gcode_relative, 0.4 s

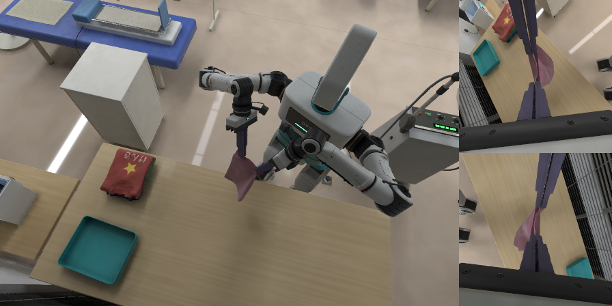R 431 -106 1196, 34 39 -85, 93 0 37, 3. L 434 -10 1194, 34 -38 -86, -93 -1 -37, 2. Base. Camera 813 165 2100, -34 -30 -89, -69 72 2

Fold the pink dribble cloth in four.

T1 G91 G1 X0.1 Y0.4 Z0.1 A0.0 B0.0 C0.0 S0.0
T2 G91 G1 X0.3 Y0.8 Z0.1 A0.0 B0.0 C0.0 S0.0
M100 (base) -33.9 3.0 -9.6
